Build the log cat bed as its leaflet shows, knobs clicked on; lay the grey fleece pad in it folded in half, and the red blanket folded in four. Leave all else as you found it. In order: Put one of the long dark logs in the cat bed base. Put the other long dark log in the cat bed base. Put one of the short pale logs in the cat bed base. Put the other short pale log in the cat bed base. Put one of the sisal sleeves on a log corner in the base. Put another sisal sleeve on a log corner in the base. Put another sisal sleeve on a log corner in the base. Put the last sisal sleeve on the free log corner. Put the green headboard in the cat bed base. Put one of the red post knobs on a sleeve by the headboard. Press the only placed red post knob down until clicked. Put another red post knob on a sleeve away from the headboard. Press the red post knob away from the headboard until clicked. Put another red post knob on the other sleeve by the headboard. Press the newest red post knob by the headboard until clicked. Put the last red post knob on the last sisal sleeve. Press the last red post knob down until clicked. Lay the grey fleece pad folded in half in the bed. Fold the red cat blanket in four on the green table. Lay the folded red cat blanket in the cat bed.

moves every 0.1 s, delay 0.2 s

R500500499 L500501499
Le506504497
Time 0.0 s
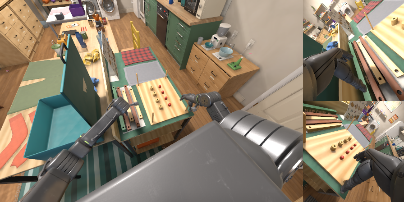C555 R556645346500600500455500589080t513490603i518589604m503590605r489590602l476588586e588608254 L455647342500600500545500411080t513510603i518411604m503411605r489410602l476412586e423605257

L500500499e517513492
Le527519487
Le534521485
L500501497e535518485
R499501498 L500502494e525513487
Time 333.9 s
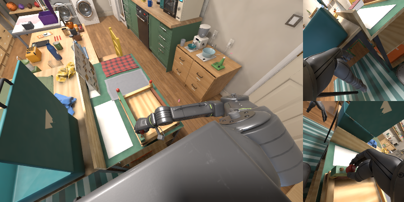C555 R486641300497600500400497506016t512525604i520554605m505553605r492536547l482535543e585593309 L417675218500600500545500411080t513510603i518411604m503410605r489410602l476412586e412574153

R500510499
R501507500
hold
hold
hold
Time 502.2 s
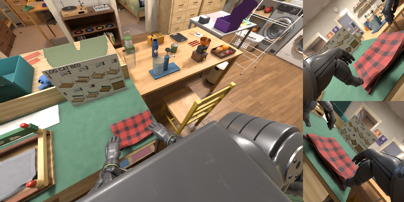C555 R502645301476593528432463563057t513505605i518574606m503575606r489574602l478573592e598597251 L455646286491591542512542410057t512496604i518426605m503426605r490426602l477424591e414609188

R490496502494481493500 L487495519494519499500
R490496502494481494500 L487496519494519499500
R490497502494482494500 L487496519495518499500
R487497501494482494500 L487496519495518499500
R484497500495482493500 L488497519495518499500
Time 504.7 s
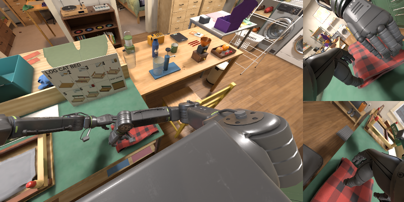C556 R456652291515599506410516460057t513505605i518574606m503575606r489574602l478573592e544605310 L442651313516598507411518459057t512496604i518426605m503426605r490426602l477424591e393551266

R493513495 L501514500
R494511496 L500513499e502516499
R496509497 L501509499e500513497
L500505499e500508498
hold
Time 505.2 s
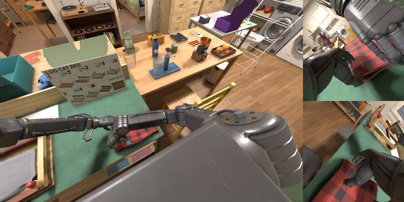C556 R453658289515599506410516460057t513505605i518574606m503575606r489574602l478573592e540607308 L442657314516598507410518460057t512496604i518426605m503426605r490426602l477424591e394557267

hold
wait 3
R501499499 L502499500
hold
hold
L501499499
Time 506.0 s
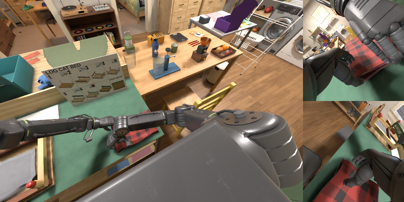C556 R452659289514599506410516460057t513505605i518574606m503575606r489574602l478573592e539608307 L442658314516598507410518459057t512496604i518426605m503426605r490426602l477424591e394559266

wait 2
R499502499 L501503499501500500500
R498505498 L501506498
R498507498 L500509498e500512496
R498508498 L500510498e500513496
R499508499 L500509498e501513497
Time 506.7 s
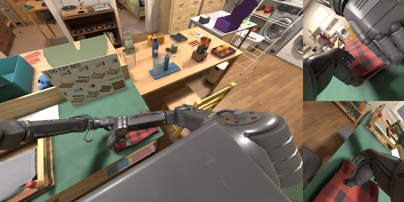C556 R452659289515599506410516460057t513505605i518574606m503575606r489574602l478573592e539608307 L442659314516598507410518460057t512496604i518426605m503426605r490426602l477424591e394560266

R500508500 L501509498e501512497
R501507500 L501508499e502511498
R501507500 L501508499e502511498
R501504499 L501505500e502507499
R501502499500500501500 Lm501500501
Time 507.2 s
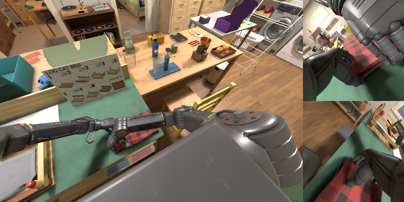C555 R451663289515599506410516460057t513505605i518574606m503575606r489574602l478573592e538608306 L442663314516598507410518460057t512496604i518426605m503426605r490426602l477424591e394565264

hold
hold
hold
Rt500499500 L501500499
R501501500 L501501499
R501502500 L501502499
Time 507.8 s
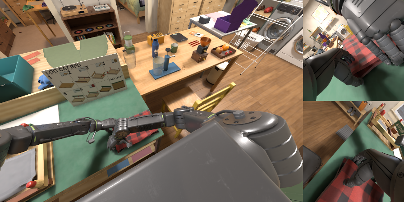C555 R451664289514599506410515460057t513505605i518574606m503575606r489574602l478573592e538609305 L442665314516598508410518460057t512496604i518426605m504426606r490426602l477424591e394566264

R501503500
L502501500
L502502500
R502502500 Lm500500499
R502503500
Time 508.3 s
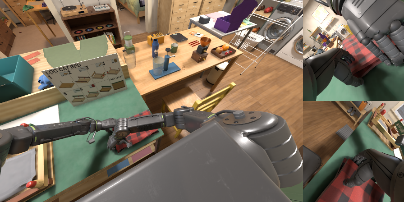C555 R451665289514599506410515460057t513504605i518574606m503575606r489574602l478573592e538609306 L442665314516598508410518460058t512496604i518426605m504426606r490426602l477424591e394567264

Lt501499501
Rt499500500 L501503499m499499500
hold
Lt501498500
Rm500499500 Lm500500501
Lt501497500i500503500m501501500r500504500l500504500
Lt501492500i500506500m501503500r500507500l500507500
Lt501491500i500506500m500504500
Lt500493500r500505500l500503500
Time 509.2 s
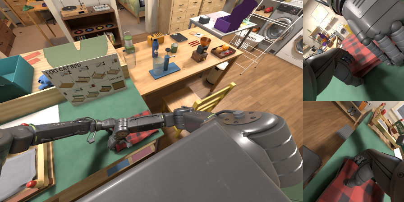C555 R451665289514599506410515460057t513504604i518574606m503574605r489574602l478573592e538609306 L442665314515599507410517459057t512496604i518426605m503426605r490426602l477425592e395567265

Lt500494500l500502500
Rt499501500l499502499 Lr500503500l500502500
Rt500505500i500496500m500495500r500495500l499498500 L502502500t501483499i500507499m500506499
Rl499498499 Lt502469495i500515498m500510499l500501500
R501502500500500500500t500506500i500496500m500495500r500495500 Lt504457487i499522495m501514497r500503500l500502500
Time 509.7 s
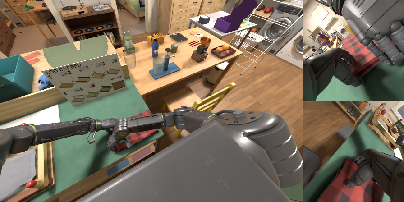C555 R451665289514599506410515460057t513504604i518574606m503574605r489574602l477573592e538609306 L442665314515599507410517460053t512495604i518431605m503428605r490433602l477433591e395567265

R501502500i500496500m500495500r500495500 L501502500t504463485i499522495m501516497r500506500l500506500
Rt500506500i500495500m500495500r500495500l500497500 L500502499501500499500t503474488i499522494m501516497r500509500l500509500
R500503499501500499500i500495500m500495500r500495500l500494500 L499503499i500522494m500515497r500508500l500508500
Rt500506500i500495500m500494500r500495500 Lt502477488i500523494m500514497r500508500l500506500
R500503499501500499500i500495500m500494500r500495500l500496500 L497504499500500500500t502475486i500523493m500515496r500507500l500505500
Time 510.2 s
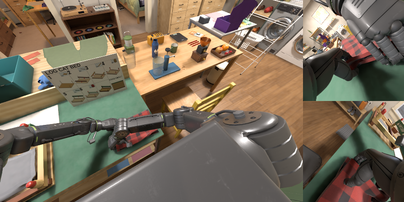C555 R451665289515599506410516460047t513506604i518567606m503566606r489566602l477569592e537609305 L442665314517598508410519460016t515468601i517440604m504438605r490440602l477440592e394568264

R500502499500500499500t500501501i500494500m500494500r500494500l500495500 L497504499500500500500r500507499
R500502499500499498500i500494500m500494500r500494500l500495500 L497504499500500499500t502473485i499524492m500515495r501508497l500503500
R499503499501499498500t500501500i500494500m500494500r500494500l500495500 L497504499501500499500r501509497l500502500
R500503500501500498500i500494500m500494500r500494500l500495500 L496504499501499499500t503473485i500524492m501515495r501508497l500502500
R500503500501500498500t500501500i500494500m500494500r500494500l500495500 L496504500501499499500r500506498
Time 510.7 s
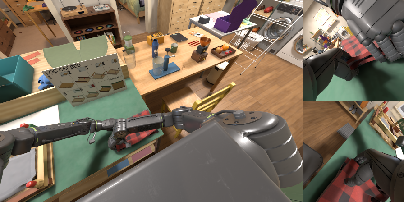C555 R451665289518598508411519460039t512506605i518559606m503557606r489557602l477560592e536609306 L443665314520598509410521461014t514468602i516442605m502440605r489444603l477447592e394569264

R500503500501500497500t500501500i500494499m500494499r500494500l500495500 L497504500500499499500t504472484i502524491m502516495l500501500
R500503500502500497500i500493499m500494499r500494500l500495500 L497504499501499498500i501525491
R500503500502500496500i500494500m500494500r500494500l500495500 Ll500501500
R500502500502500497500r500494499l500495500 L497505498501499498500t502471484
R501502500501500496500i500495500m500495500r500493499l500494500 L498505498501500498500m499516494l500501500
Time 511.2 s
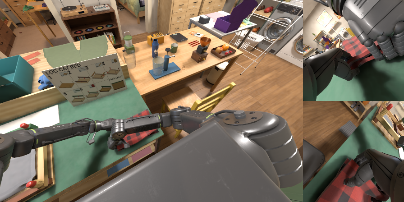C555 R451666289522597510411524460030t513505604i518550605m503548605r489549603l477553592e534609305 L442665314523597511411525461014t516469602i519443605m504441606r490446602l477449591e394570262

R501503500501500497500i500494500m500494500r501494500l500494500 Lt501470483l500501500
R501503500501500497500i500494499m500494499r501494500l500494500 L498504498501500498500i496525491
R501502500501500497500i500494498l500494500
R501502500t500515499i500495498l501495500 L498504499l500501500
R501502500t502531495i499489495m501494497 Lt501469482m501516494
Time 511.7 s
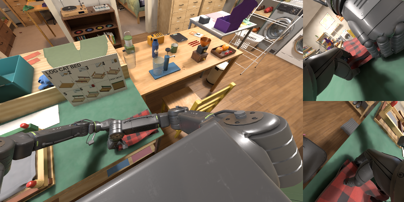C555 R451666289527596512413529461023t513505604i518542605m503540605r490540603l476544592e531608305 L443665314527596512412530462013t517469602i522444606m503442606r489446602l477450591e393572261

R501503500t504545486i498482491m501490494 Li494524490l500502500
R501503500t505547483i497481490m501489494
Rt505546482i497483490 Li495525490m500516494
R500503500500500501500t505547480i497483489
Rt505548480 L498505500t503469482
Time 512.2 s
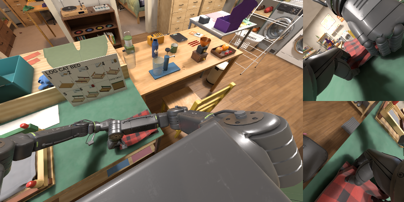C555 R451666289528595513413531461010t512512604i517535603m504535603r490539602l477540592e530608306 L442665314527595513413530462013t516469602i517444606m503443606r489447602l476452591e393573260

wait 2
Rt505548480
R499502499 L497503501
R499499499 L497501501
R499497499 L498498501
R500495499e500496506 L498496500
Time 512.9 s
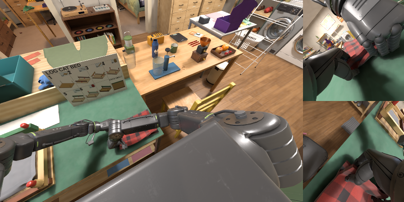C555 R451666290528595513413531461010t513513604i517536603m504535604r490539602l477540592e530608306 L442665314528595513412530462013t514469602i515444606m501443606r489447601l477452591e393573261

R500494499t505547479e499493509 L498494500i502526490
R500492499e498492511 L498493499t504468482r501504499
R500491498e498494508 L499492499
R500491498 L500492499t504467481i501526489m502515494l500501500
R501490499 L501490500500499501500
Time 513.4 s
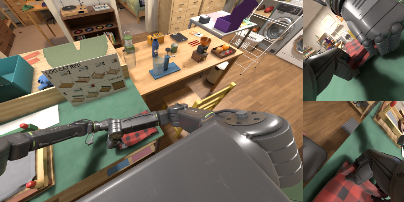C556 R451663289528595513413530461009t513515605i518537604m504536604r490539602l477540592e531606308 L442663314527596512412530462012t514470603i515445606m502445606r489448602l477452591e392571259

R502488500500500501500 L501489500499499501500m502515494
R502485500499501502500 L502487500i498526489r500504499
R503483500499501503500 L502485500499500502500m501515494
R503482500499501503500e505491511 L503483500499500502500
R503482500499500503500e504487515 L503482500499499502500i499526489r500504499
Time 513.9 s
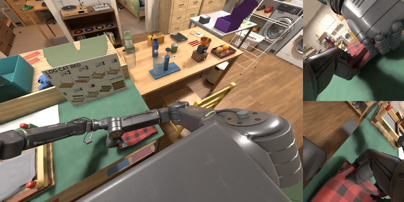C556 R452658289526596512412528461008t513515605i518537604m504536604r490539602l477540592e532605310 L443659314526596512412528461012t516470603i518445606m503446606r490449602l476453591e391567260

R503483500498500503500e503487515 L503483501499499502500t503466480i499527489l500501500
R502485500e503492510 L503485501
R502488500499500501500 L502488501t503465480r501504499
R502491500500500501500 L502491500m502515493
R502494499 Lt503464479r501504499l501501500
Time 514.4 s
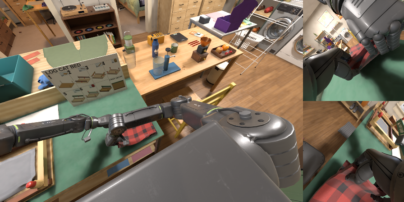C556 R453652289521597509411523461008t513516605i518538604m504536604r490539602l477540592e535601314 L444652314523597510412525460012t516471603i518446606m502447606r489450602l476454591e390559261

R501497499 Li499527488r500505498
hold
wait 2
R501497500500500500500 L501497500500499501500
R502494500 L501494501
R503489502500500501500 L502490502
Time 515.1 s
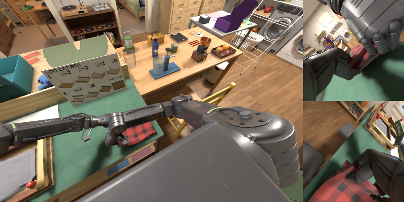C556 R453650289521597509411523460008t513516605i518538604m504536604r490539602l477540592e536600315 L444650314523597510412525460012t516471603i517446606m504447606r489451602l477455591e389557261

R504486503e502489511 L503486503499500501500
R505481504499500501500e502483516 L504481504499499502500
R505477505499499501500e503482517 L505477506499499502500
R506473506499499502500e505484515 L505473506499499502500
R506470508499499502500e506481516 L505470507499499502500
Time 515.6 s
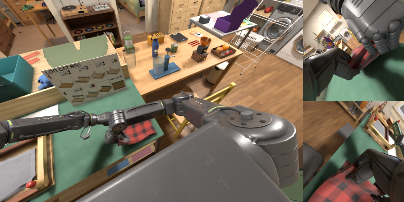C556 R454646291519598509411521460008t513516605i518538604m504537604r490539602l477541592e537598318 L444646316521597509412523459012t516471604i517446606m504448606r489451602l477455591e390553262

R506469509499499502500e506476518 L505468509499499503500
R505468510499498502500i496479487e506476518 L504468510499499503500
R504469512498498503500e506479515 L503469512499498503500
R503469513498497503500 L501469513498497503500
R501469515498497503500 L499469514498497503500
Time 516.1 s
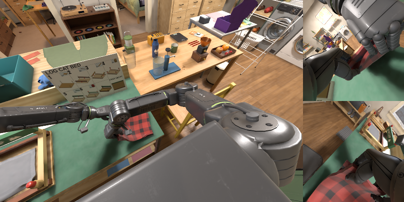C556 R456634294516598507411518458008t513517605i518539604m504537605r490539602l477541592e539589325 L446634319517598508411519458012t516472604i517447606m504448606r489452602l477455591e392541265

R500470516498497503500 L498470515498497504500
R499471517498497503500 L497471516499496504500t503462478
R499472517498497504500 L496472517499496504500e513476505
R499474517499497503500 L496473516498496503500e510481503
R499476515499497503500 L496476514498497503500m500515494l500501500e509484502
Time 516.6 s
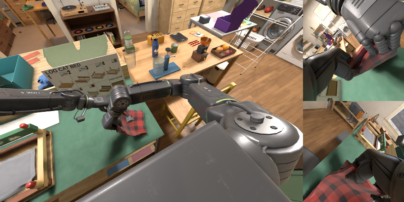C556 R456621301511599505412512454008t514517604i518539605m504537605r490539602l477540592e542582330 L446621325512599506412513454012t515472604i517447606m504448606r489452601l477455591e397527268

R499480512499497502500 L497479512499497502500e508487502
R500484510499498502500e502487506 L497483509499498502500e507491502
R500487507e502485506 L498487507500498502500i499526488e504494501
R500491505499499501500e501486506 L499491505t504461477e502497501
R500494502e500491504 L500494502500499501500m501515493e501499501
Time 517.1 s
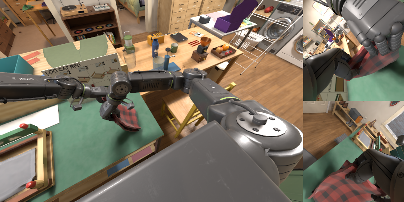C556 R455611307506600503414507450008t514518604i518540605m504537605r490539602l477541592e544577332 L444612331508600504414509450012t514473604i517448606m503449606r489452601l477456591e401520268

hold
L500498499
Lt503460477
hold
Ll500501500
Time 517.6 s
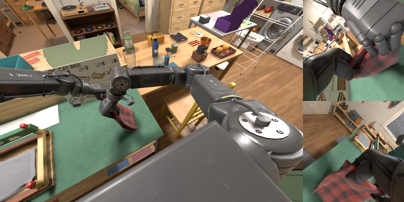C556 R455609309505600502414506449008t514518604i518540605m504537605r490539602l477540592e544573334 L443609333506600504414507449011t515473604i519448606m504449606r489452601l477456591e401519268

hold
hold
R500500498
L500499498
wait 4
R501494499e499495500 L501495499e500497501
R501487499e499487500 L500487499e500490501
R501477499e499478500 L500477499e501480501
R501470498e499473501 L500469499e501473500
R501468498e498472501 L501467498e501471500
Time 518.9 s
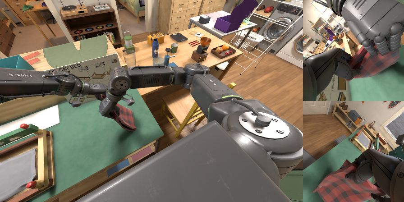C556 R455609309505600502414506449008t514518604i518540605m504537605r490539602l477540592e544573333 L443609333506600504414507449011t515473604i519448606m504449606r489452601l477457591e401519268

R500470498e498473501 L501469498e501473500
R500473498e499475500 L501473499r501503499e500476501
R500474499e499474500 L500474499e500477502
R501477499e500475499 L500477499e500479503
R501483499e500480499 L500483499e499484503
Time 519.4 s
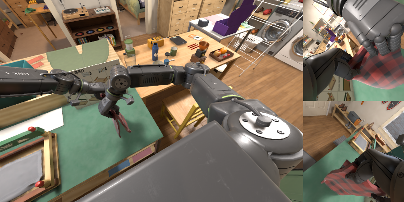C556 R455607309505600502414506449008t514518604i518540605m504537605r490539602l477540592e544572334 L443607333506600504414507449011t516473604i519448606m504449606r489453601l477457591e401517268

hold
hold
hold
hold
Lr500503499
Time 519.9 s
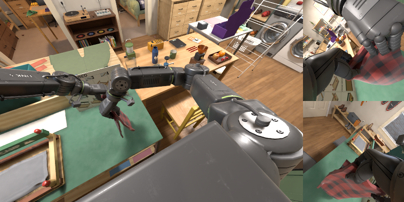C556 R455610309505600502414506449008t514518604i518540605m504537605r490539602l477540592e544573334 L443610333506600504414507449011t516473604i519448606m504449606r490453601l477457591e401519268

hold
hold
Lr501504499
hold
hold
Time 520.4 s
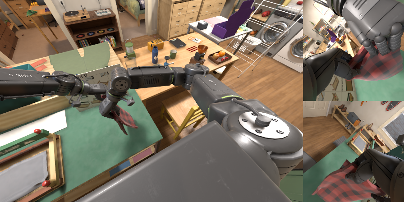C556 R455609309505600502414506449008t514518604i518540605m504538605r490539602l477540592e544573333 L443609333506600504414507449011t516473604i519448606m504449606r489453602l477457591e401519268

Lr500504498
hold
hold
hold
hold
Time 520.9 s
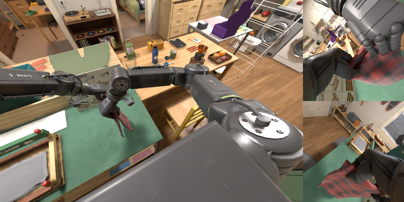C556 R455609309505600502414506449008t514518604i518540605m504538605r490539602l477540592e544573333 L443609333506600504414507449011t516473604i519448606m504449606r490454602l477457591e401519268

hold
hold
hold
hold
hold
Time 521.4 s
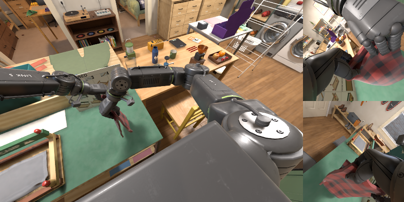C556 R455609309505600502414506449008t514518604i518540605m504538605r490539602l477540592e544573333 L443609333506600504414507449011t516473604i519448606m504449606r490454601l477457591e401519268

hold
hold
hold
hold
hold
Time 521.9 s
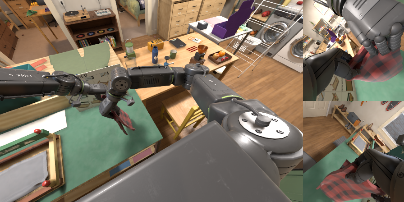C556 R455609309505600502414506449008t514518604i518540605m504538605r490539602l477540592e544573333 L443609333506600504414507449011t516473604i519448606m504449606r490454601l477457591e401519268

hold
hold
hold
hold
hold
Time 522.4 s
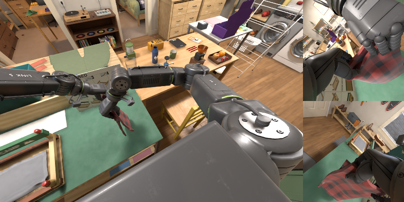C556 R455609309505600502414506449008t514518604i518540605m504538605r490539602l477540592e544573333 L443609333506600504414507449011t516473604i519448606m504449606r490454601l477457591e401519268

hold
hold
hold
hold
hold
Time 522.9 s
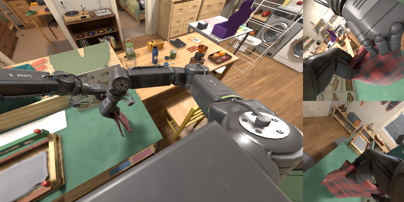C556 R455609309505600502414506449008t514518604i518540605m504538605r490539602l477540592e544573333 L443609333506600504414507449011t516473604i519448606m504449606r490454601l477457591e401519268

hold
hold
hold
hold
hold
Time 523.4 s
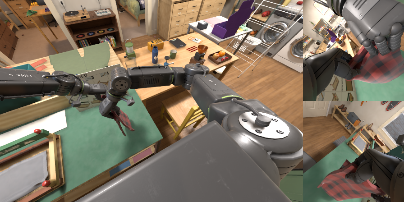C556 R455609309505600502414506449008t514518604i518540605m504538605r490539602l477540592e544573333 L443609333506600504414507449011t516473604i519448606m504449606r490454601l477457591e401519268

hold
hold
hold
hold
hold
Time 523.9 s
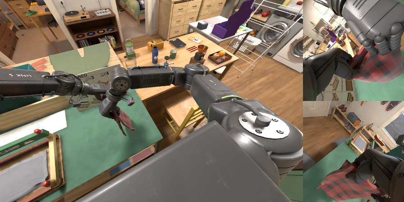C556 R455609309505600502414506449008t514518604i518540605m504538605r490539602l477540592e544573333 L443609333506600504414507449011t516473604i519448606m504449606r490454601l477457591e401519268

hold
hold
hold
hold
hold
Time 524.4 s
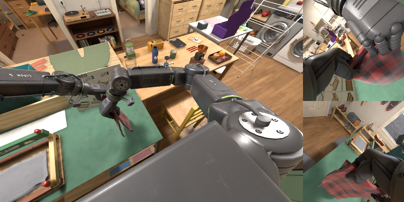C556 R455609309505600502414506449008t514518604i518540605m504538605r490539602l477540592e544573333 L443609333506600504414507449011t516473604i519448606m504449606r490454601l477457591e401519268

hold
hold
hold
hold
Li497526488
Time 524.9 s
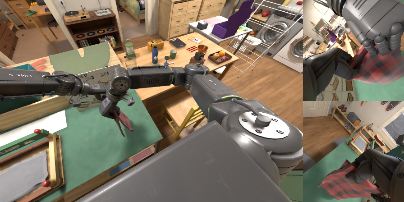C556 R455609309505600502414506449008t514518604i518540605m504538605r490539602l477540592e544573333 L443609333506600504414507449011t516473604i519448606m504449606r490454601l477457591e401519268

hold
hold
hold
hold
hold
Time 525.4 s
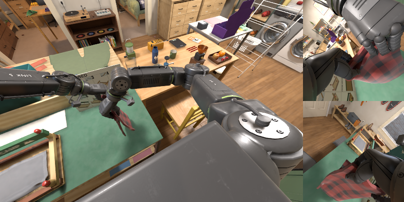C556 R455609309505600502414506449008t514518604i518540605m504538605r490539602l477540592e544573333 L443609333506600504414507449011t515473604i518448606m504449606r490454601l477457591e401519268

hold
hold
B500503500
B500509500
B500517500
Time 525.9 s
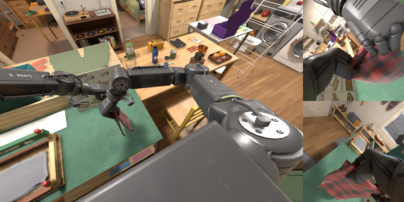C556 R455609309505600502414506449008t514518604i518540605m504538605r490539602l477540592e544573333 L443609333506600504414507449011t515473604i518448606m504449606r490454601l477457591e401519268

B500524500
B500532500
B500539501
B499545501
B499550500
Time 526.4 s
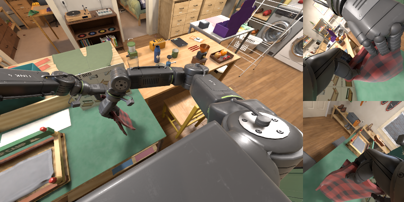C556 R454609308505600502414505449008t514518604i518540605m504538605r490539602l477540592e543573333 L443609332506600504414507449011t515473604i518448606m504449606r490454601l477457591e400519267

B500555500
B500560500
B500564501
B500566501
B500568501
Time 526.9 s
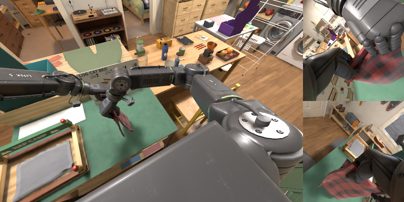C556 R455609309505600502414505449008t514518604i518540605m504538605r490539603l477540592e543573333 L443609333506600504414507449011t515473604i518448606m504449606r490454601l477457591e400519268

B499569500
B499569500
B499567500
B500565501
B500563501
